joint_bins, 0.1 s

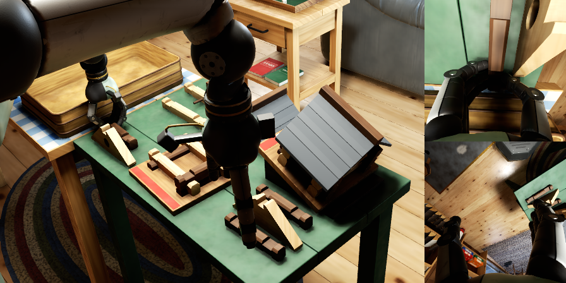R joints 136 51 -131 117 -75 23 59, 466 -302 1161, 0 0 -100, 0 100 0, 126, tips 0 -75 145, 23 74 147, 0 74 147, -23 74 147. L joints 69 98 -120 114 -40 -16 126, 224 513 837, 1 1 -100, -88 -48 -1, 21, tips 0 20 144, 23 -20 146, 0 -19 146, -23 -19 146. Torso joints 851. Base. Camera 385 -899 1680, 8 82 -57, 98 -16 -10

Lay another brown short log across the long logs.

128 128 128 128 128 128 128 255 128 128 128 128 128 128 128 128 128 128 128 128 130 128 134 129 120 129 124 13 128 128 128 128 128 128 128 128 128 128 128 128 128 128 128 128
